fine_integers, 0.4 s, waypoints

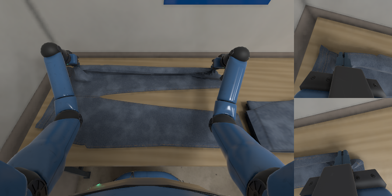R 721 -404 883, 56 0 -83, -1 -100 0, 5. L 733 422 896, 57 3 -82, 5 -100 0, 5. Base. Head 0 55. Camera 102 0 1445, 58 0 -82, 0 -100 0
72091,-40354,88266,-29993,121,-9267,498,73275,42185,89570,-29844,-730,-9269,472,0,0,0,0,9582

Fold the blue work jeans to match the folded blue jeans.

71012,-40554,88420,-29964,109,-9349,0,72402,42478,89928,-29779,-697,-9242,0,21,2,1,20,9585
